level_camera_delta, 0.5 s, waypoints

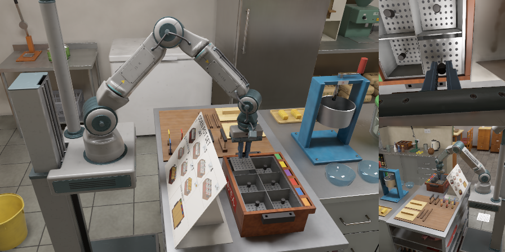R 213 703 944, 1 100 0, -99 1 -13, 13. Base. Camera 859, 1 52 85, 100 -1 0

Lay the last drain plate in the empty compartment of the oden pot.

R501560500501500499487 B500500500
